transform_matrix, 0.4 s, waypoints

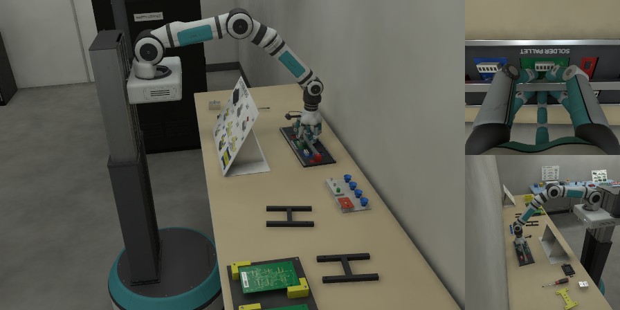R 691 -17 30, -7 0 -100, 76 65 -5, 26, tips 0 -26 146, 23 -9 145, 10 20 144, -9 11 141, -22 -3 145. Base. Camera 228 -1739 977, 6 87 -50, 99 -10 -5
matrix: -0.648 0.758 -0.071 0.691 0.760 0.650 0.004 -0.017 0.049 -0.052 -0.997 0.030; gripper: 0.026; thumb: 0.000 -0.026 0.146; index: 0.023 -0.009 0.145; middle: 0.010 0.020 0.144; ring: -0.009 0.011 0.141; little: -0.022 -0.003 0.145
base: 0.000 0.000 0.000

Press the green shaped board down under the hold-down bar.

matrix: -0.650 0.759 -0.020 0.693 0.759 0.651 0.003 -0.014 0.015 -0.013 -1.000 0.033; gripper: 0.052; thumb: 0.000 -0.034 0.147; index: 0.038 -0.011 0.147; middle: 0.026 0.031 0.147; ring: -0.020 0.026 0.146; little: -0.037 -0.015 0.147
